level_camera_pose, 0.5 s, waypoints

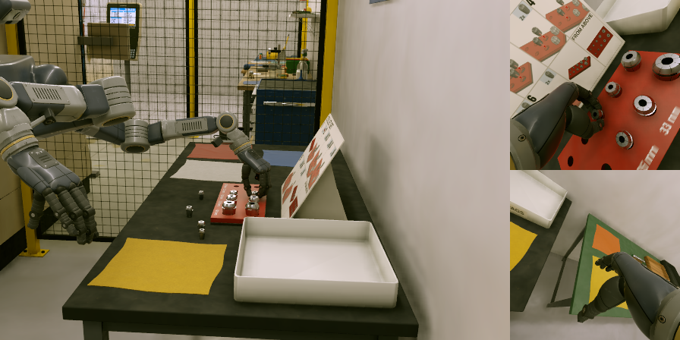R -315 341 828, 0 100 0, 94 0 -34, 96, tips 15 -12 123, 21 106 124, 4 106 125, -13 107 122, -28 104 102. L 13 516 1567, 0 100 0, -87 0 50, 17, tips 15 -29 124, 24 -61 126, 7 -61 125, -10 -43 56, -22 -42 51. Base. Camera 554, 1 27 96, 100 -2 0
R421585457500600500594500466096t500500500i500500500m500500500r500500500l500500500 L503629642500600500413500550017t500500500i500500500m500500500r500500500l500500500 B500500500

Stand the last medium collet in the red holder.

L503629642500600500413500550022t500503500i500497500m500497500r500501500l501501500
